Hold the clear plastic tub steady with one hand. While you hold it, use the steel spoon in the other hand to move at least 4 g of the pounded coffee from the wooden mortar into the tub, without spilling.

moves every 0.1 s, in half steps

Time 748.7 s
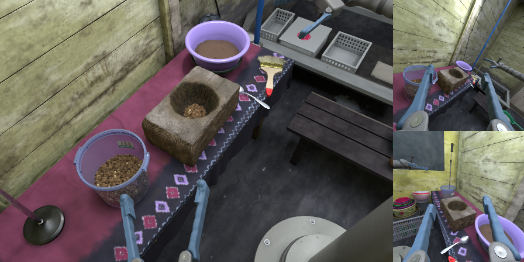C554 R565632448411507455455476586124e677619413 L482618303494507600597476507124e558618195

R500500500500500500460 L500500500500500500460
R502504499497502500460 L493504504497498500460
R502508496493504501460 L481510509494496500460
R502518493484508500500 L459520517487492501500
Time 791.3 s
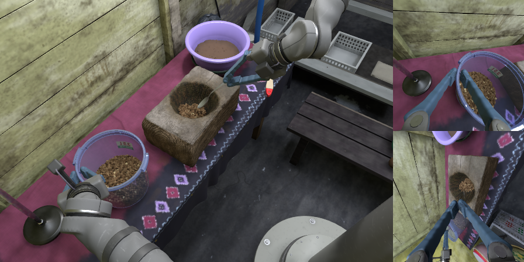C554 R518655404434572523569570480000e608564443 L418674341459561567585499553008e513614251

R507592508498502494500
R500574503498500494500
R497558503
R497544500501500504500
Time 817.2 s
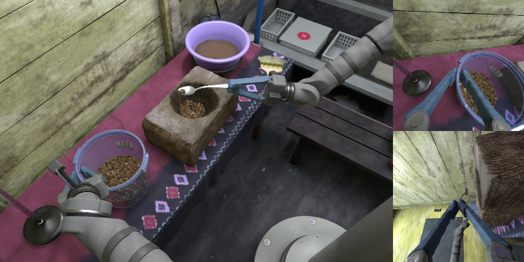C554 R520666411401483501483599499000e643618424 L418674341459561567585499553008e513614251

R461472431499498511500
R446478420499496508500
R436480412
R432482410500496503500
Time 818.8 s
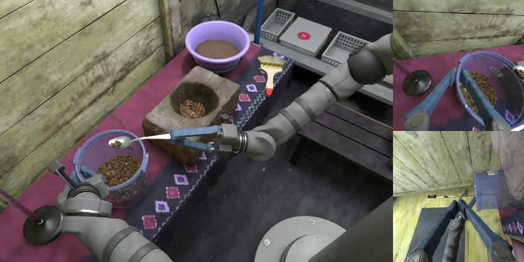C554 R477658358403476494476597496000e605630392 L418674341459561567585499553008e513614251

hold
R492500491
hold
hold
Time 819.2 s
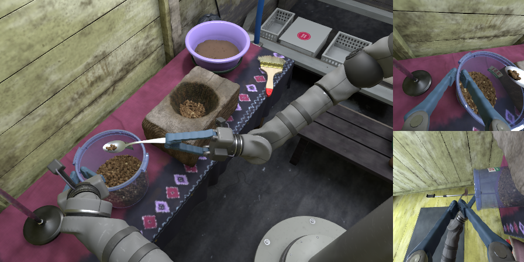C554 R475658355403476493476597496000e602629389 L418674341459561567585499553008e513614251

hold
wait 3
R500496500500500497500
R500492500501500492500
R500486500501500483500
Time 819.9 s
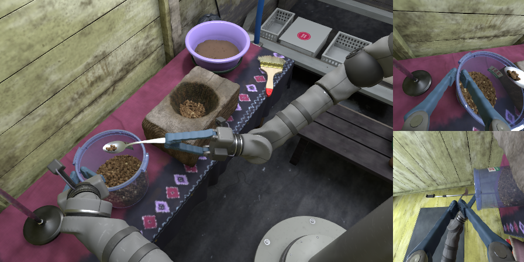C554 R475658355403477493478597496000e603629390 L418674341459561567585499553008e513614251

R501480502503500476500
R499472498504500468500
R497466500505498463500e530492546
R493462495504496462500e515484545
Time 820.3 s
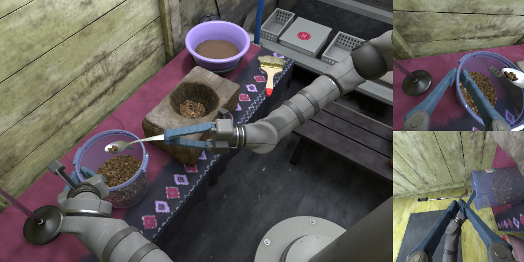C554 R475654356400494494494600498000e609629397 L418674341459561567585499553008e513614251

R490460495504496462500
R488462492505496461500
R485466492506496458500
R482472492506496455500
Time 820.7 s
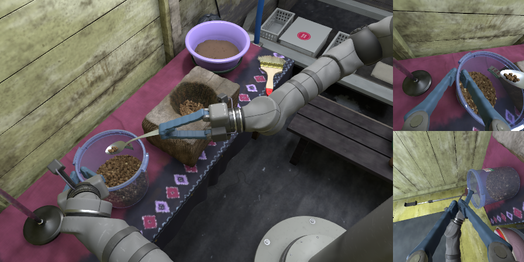C554 R473648355401513493513599500000e605622406 L418674341459561567585499553008e513614251

R479474494506498452500
R476476494506498452500
R475476493508498451500
R472478492506498449500
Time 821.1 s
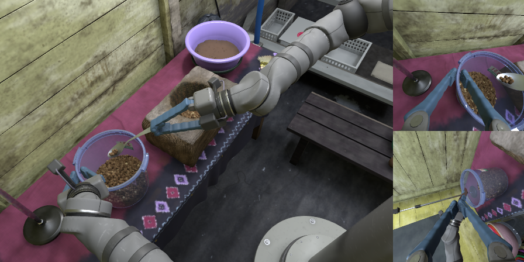C554 R469643354408538492537593503000e592607413 L418674341459561567585499553008e513614251

R471478494506498449500
R468480494505498451500
R465480493504498454500
R464482492504498456500
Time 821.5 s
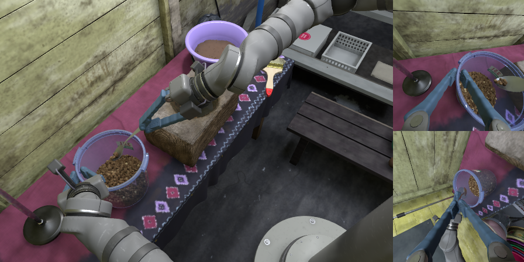C554 R463640353423564493563577507000e577589411 L418674341458561567585499553008e513614251

R464484492505498461500
R469488492504500468500
R478492493503500476500
R488496495501500486500
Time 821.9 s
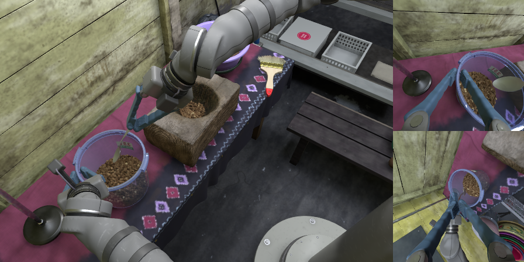C554 R458638352436577494576564509000e567579403 L418674341458561567585499553008e513614251

hold
hold
hold
hold
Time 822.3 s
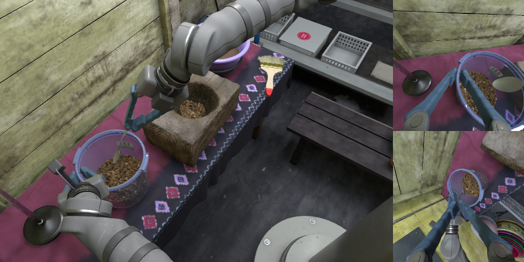C554 R457637352440580494579560509000e566577402 L418674341458561567585499553008e513614251

hold
R507492505500502500500
R516482510498504501500
R533466522497508503500
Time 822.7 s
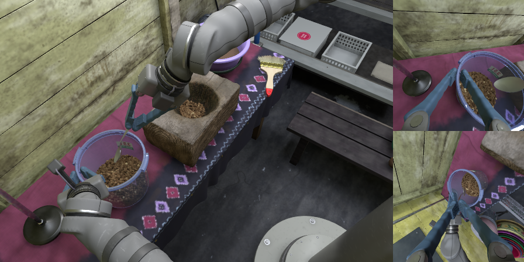C554 R458636352440580495579561508000e566577403 L418674341459561567585499553008e513614251

R549454532497510503500
R564452545498514504500
R577456558498518504500
R586470571498520504500e563484584
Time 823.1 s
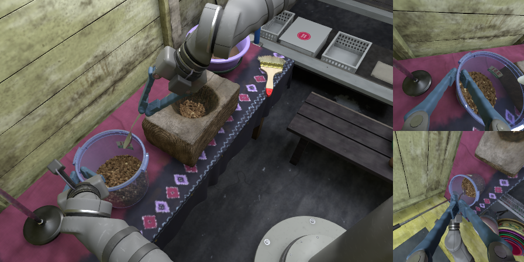C554 R466630358438578497578563503000e573575414 L418674341459561567585499553008e513614251

R594484580498522504500
R596500586500524506500
R598512587500524506500
R599522586500524506500
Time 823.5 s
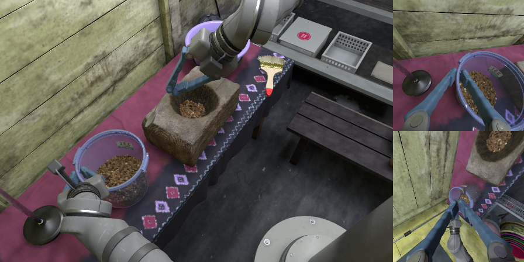C554 R481627370435576505575565493000e585575427 L418674341459561567585499553008e513614251

R598530584501524504500
R598536584501524504500
R597542583502524506500
R591550580502524506500
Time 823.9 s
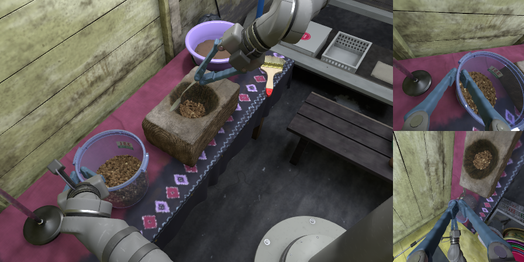C554 R500632386434573515571568482000e601579436 L418674341459561567585499553008e513614251

R587558575502522506500
R579572569501520504500e582532524
R571582560501516502500
R555594548500512500500
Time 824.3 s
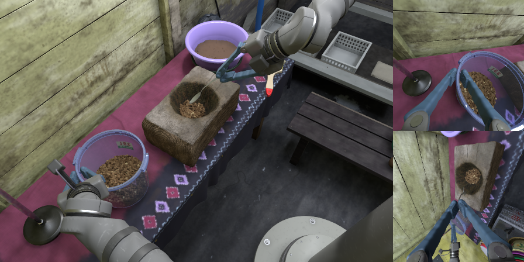C554 R513643398434571524566570474000e615584441 L418674341459561567585499553008e513614251

R540600534500508497500
R523602520499506496500
R511596509498504494500
R501580502e492526485
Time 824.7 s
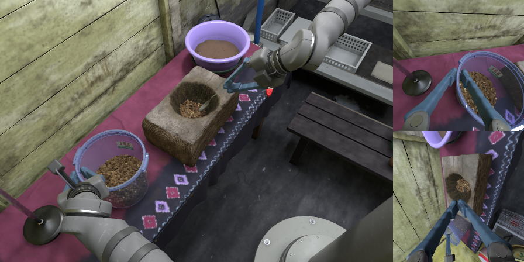C554 R518660402436573526567569471000e620591439 L418674341459561567585499553008e513614251

R498562501499500496500e492518488
R497548503500500500500e495516491
R498540501501500504500
R497534500505500514500
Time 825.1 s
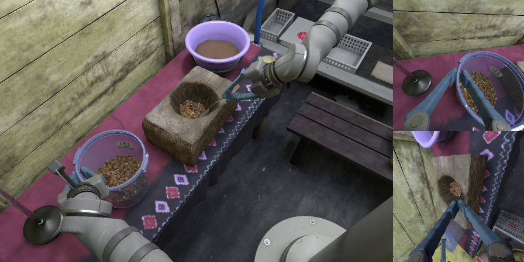C554 R518670403437573526567568471000e619595437 L418674341459561567585499553008e513614251

R498530501508500522500
R496526501511500525500
R494522502511500525500
R490518504510500523500
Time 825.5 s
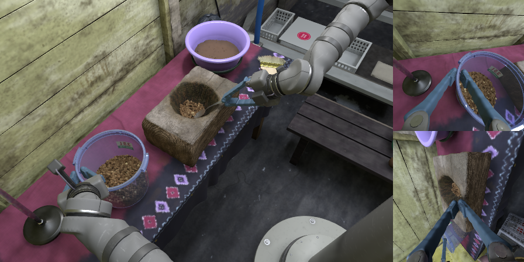C554 R518674403430565529560576474000e622601435 L418674341459561567585499553008e513614251

R488514505508500522500
R484510506507498520500
R486508505507498520500
R487504503508500522500
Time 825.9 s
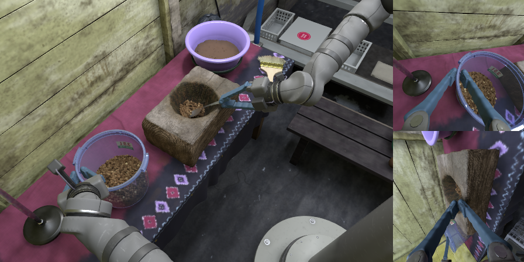C554 R515676404422554532550584478000e624606432 L418674341459561567585499553008e513614251

R491502502508500522500
R493498504510500523500
R495498504510500523500
R496500501510500526500
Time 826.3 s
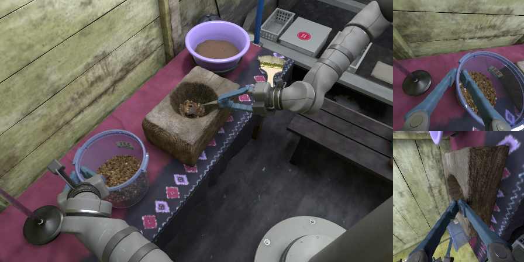C554 R514676404416543534539590483000e625610429 L418674341458561567585499553008e513614251

R497500500511500528500e504528478
R499500498511500528500
R500498500510500526500
R500498500510500523500
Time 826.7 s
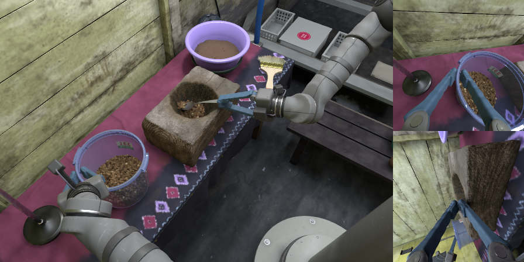C554 R513676404411526537523597489000e626615425 L418674341458561567585499553008e513614251

R500496500510500523500
R500496500510500523500
R500496500510500523500
R502490499510500523500
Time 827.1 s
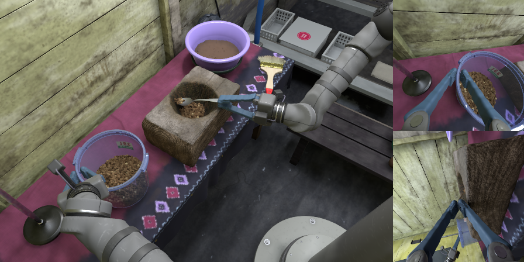C554 R513676405408513538512599494000e626619421 L418674341459561567585499553008e513614251

R507486496510500523500
R516476494508500525500
R523468490510500526500
R528458486510500526500
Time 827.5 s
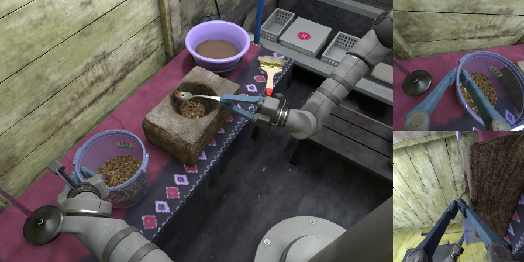C554 R515672404407497538497600500000e628622418 L418674341459561567585499553008e513614251

R530454482510498526500
R519456473510496523500
R502460463507492520500e491506489
R481470451505490514500e473504487
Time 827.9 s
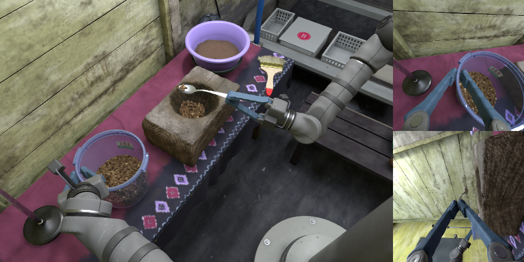C554 R519665400408483535483598505000e630624416 L418674341459561567585499553008e513614251

R464476441504486510500
R455480433502484506500
R448482429501482504500
R445484428501480502500
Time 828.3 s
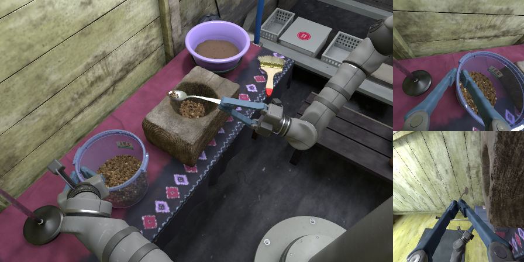C554 R512661389407478527478597505000e623624413 L418674341459561567585499553008e513614251

R444486427501480502500
R442486428501480502500e446492484
R441488429500480500500e443490481
R438488432498478501500e440488480
